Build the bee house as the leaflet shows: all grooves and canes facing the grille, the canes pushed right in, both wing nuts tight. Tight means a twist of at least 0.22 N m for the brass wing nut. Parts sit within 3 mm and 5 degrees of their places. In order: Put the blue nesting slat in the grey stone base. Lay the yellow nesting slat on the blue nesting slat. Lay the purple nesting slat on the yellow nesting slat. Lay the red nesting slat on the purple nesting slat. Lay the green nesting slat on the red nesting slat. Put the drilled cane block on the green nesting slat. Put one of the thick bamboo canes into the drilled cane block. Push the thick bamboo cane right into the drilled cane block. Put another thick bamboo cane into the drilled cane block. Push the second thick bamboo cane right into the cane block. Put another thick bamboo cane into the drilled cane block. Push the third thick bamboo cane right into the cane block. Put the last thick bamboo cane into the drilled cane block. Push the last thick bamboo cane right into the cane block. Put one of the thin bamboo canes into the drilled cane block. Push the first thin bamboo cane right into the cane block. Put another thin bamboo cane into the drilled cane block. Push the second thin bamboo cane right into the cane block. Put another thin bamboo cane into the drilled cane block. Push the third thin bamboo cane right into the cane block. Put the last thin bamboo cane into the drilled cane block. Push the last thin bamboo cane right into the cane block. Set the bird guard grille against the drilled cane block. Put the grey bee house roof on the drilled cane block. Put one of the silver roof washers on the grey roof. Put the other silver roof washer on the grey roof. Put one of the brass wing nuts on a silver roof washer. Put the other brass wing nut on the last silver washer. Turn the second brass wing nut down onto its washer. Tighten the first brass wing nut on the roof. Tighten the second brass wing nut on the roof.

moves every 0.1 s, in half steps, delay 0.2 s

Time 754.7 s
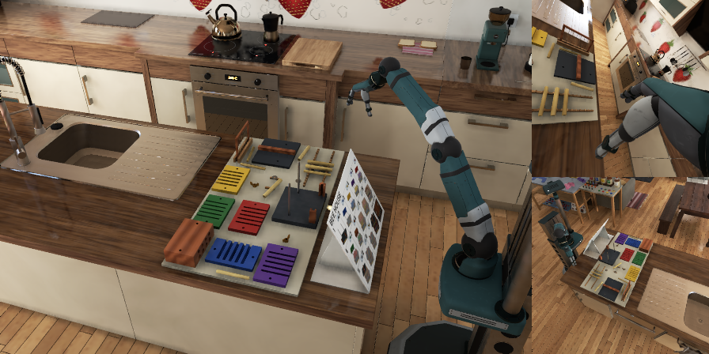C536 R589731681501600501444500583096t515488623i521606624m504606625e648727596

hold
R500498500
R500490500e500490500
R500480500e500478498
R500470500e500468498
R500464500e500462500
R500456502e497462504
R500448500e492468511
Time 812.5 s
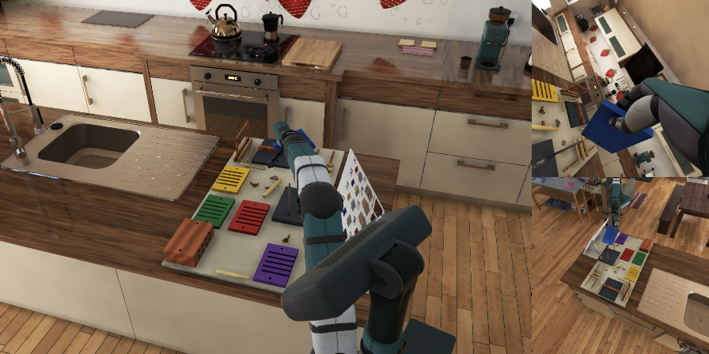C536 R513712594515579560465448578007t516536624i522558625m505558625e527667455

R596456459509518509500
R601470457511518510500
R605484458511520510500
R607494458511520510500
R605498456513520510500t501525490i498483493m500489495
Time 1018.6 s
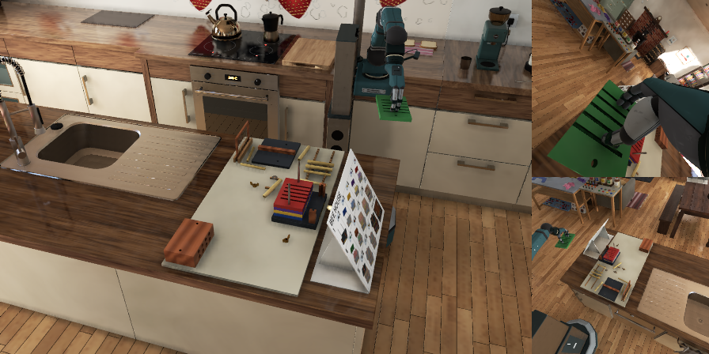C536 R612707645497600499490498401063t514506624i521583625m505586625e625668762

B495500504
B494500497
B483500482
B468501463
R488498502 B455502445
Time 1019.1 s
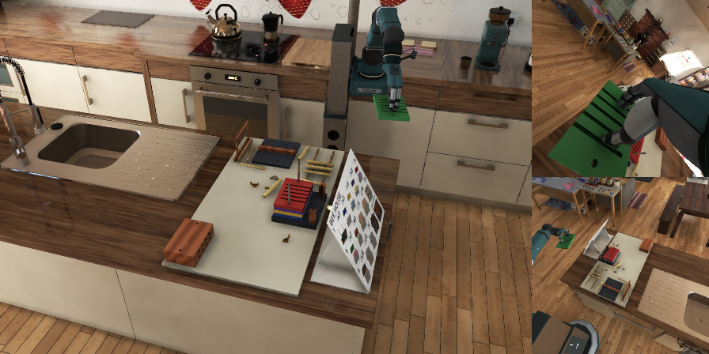C536 R610707646497600498491498400063t515506624i521583625m505586625e621668763

B449503436
R500498502 B449503437
R504498503500500500500 B456503445
B468502461
R504500499 B484501481
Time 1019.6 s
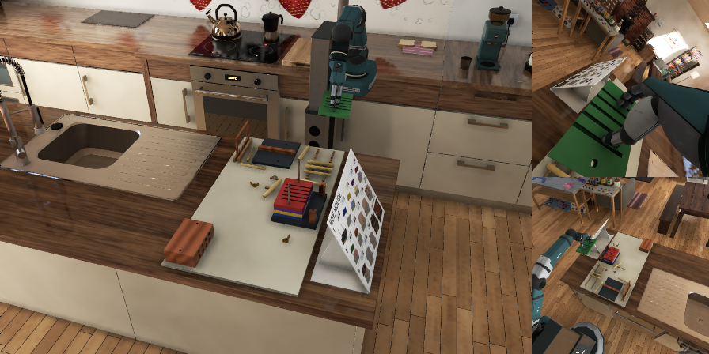C536 R555707656497600499473498404063t514506624i521583625m505586625e588669769

R510500497
R510500497
R502498500
hold
hold
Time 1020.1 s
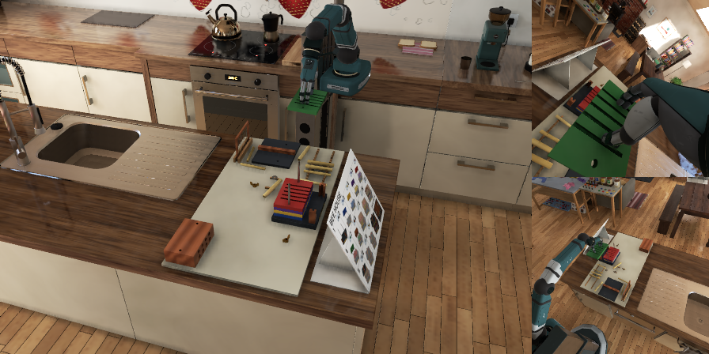C536 R536708663497600499466498406063t514506624i521583625m505586625e576668773

hold
hold
hold
R512504500500498500500
R529510498500496500500
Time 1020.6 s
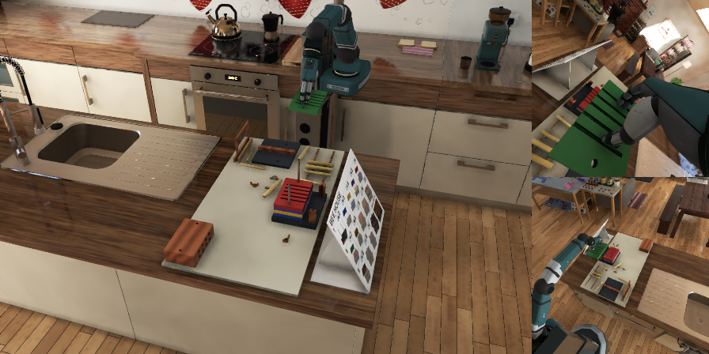C536 R536707663497600499466498406063t514506624i521583625m505586625e576668773

R551518495500494500500
R572528492500490498500
R590534488500488498500
R601538487500486498500
R603538488498486498500
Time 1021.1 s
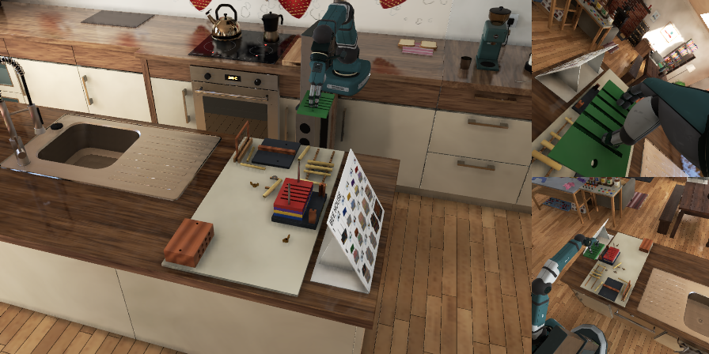C536 R546712662498600499471499404063t514506624i521583625m505586625e580666775

R603538488498484498500
R605540488500484498500
R605540488500486498500
R605540488500486498500
R605538488500486498500
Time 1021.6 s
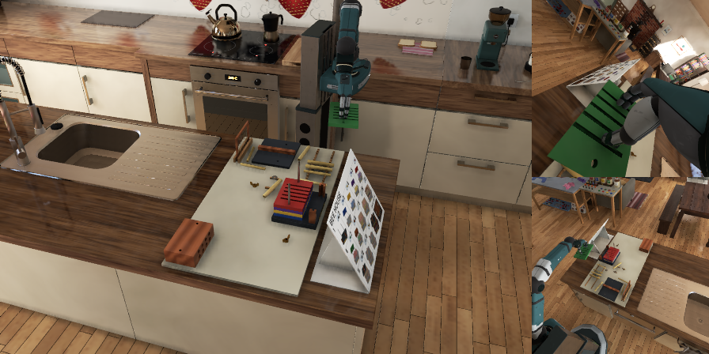C536 R573722658499600499485498401063t514506624i521583625m505586625e588664775

R605540488500484498500
R605540486498484498500
R603538488500486498500
R603538488500486498500
R605538488500486498500
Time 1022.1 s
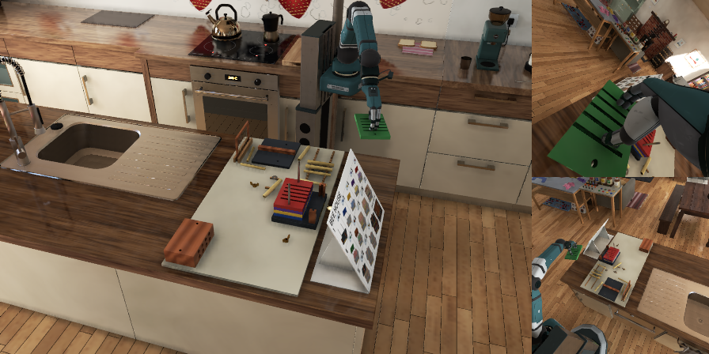C536 R600733655501600498499498400063t514506624i521583625m505586625e597666772

R605538488498486498500
R596536489498488498500
R584532491500490498500
R561522494500492498500
R541514497
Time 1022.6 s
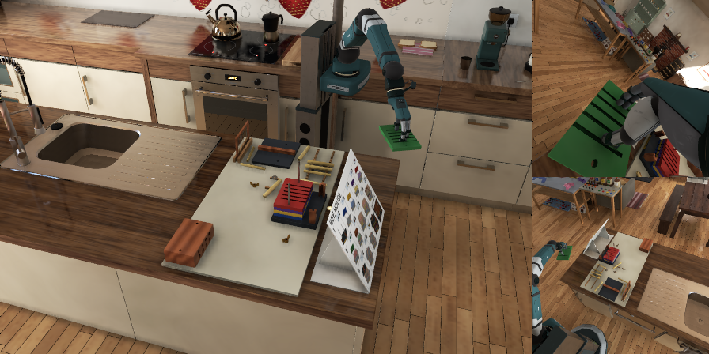C536 R627744651502600499511499401063t514506624i521583625m505586625e606673766

R520504499
hold
hold
hold
B496500496
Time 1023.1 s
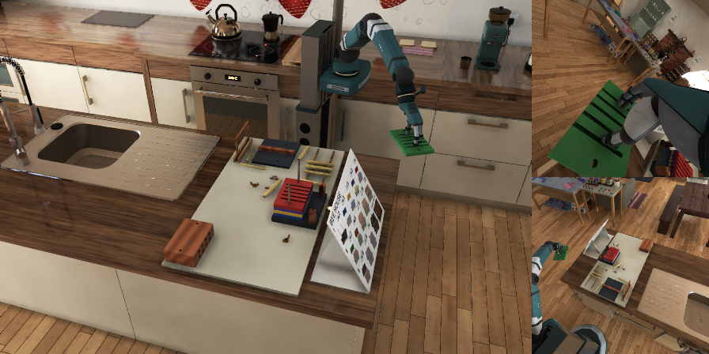C536 R636747650504600499515499401063t514506624i521583625m505586625e610676763

B484500484
R496498501500500500500 B471501472
R490496503 B466501472
B474500483
R510500501 B489500495
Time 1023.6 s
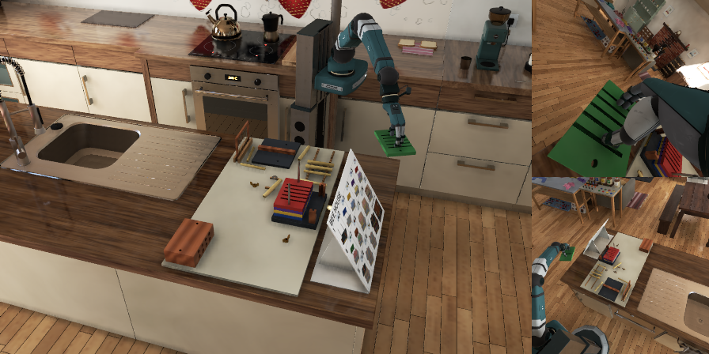C536 R615747651503600499508499400063t514506624i521583625m505586625e600676765

R512504498 B499500495
B502500483
R492498499 B501500469
R492496501 B500500459
B500499451
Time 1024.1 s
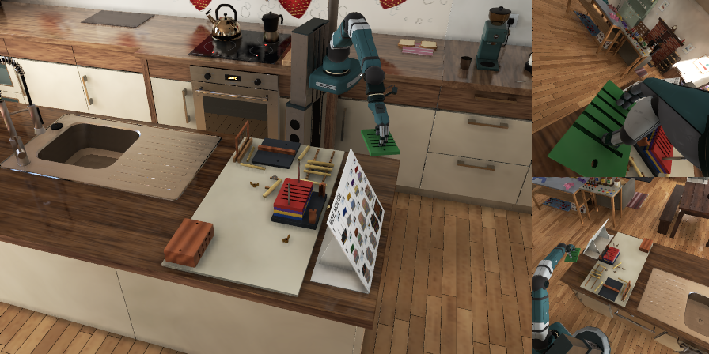C536 R603748651503600499504499400063t514506624i521583625m505586625e591676767

B500499444
R498500500 B500500437
B500500431
B501500425
R500498500 B501500422
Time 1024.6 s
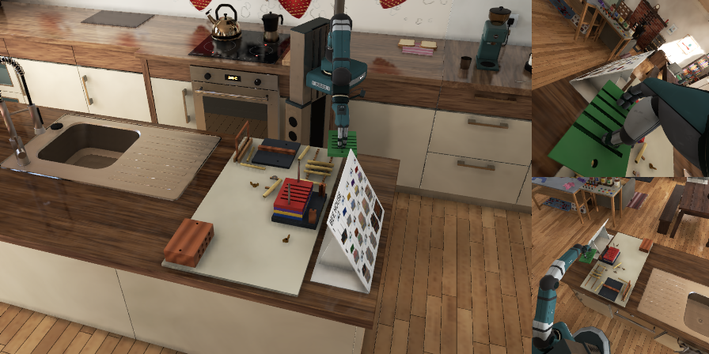C536 R569748649503600498486499401063t514506624i521583625m505586625e577676765

B500500420
B500500419
B501500420
B501500421
B500500425
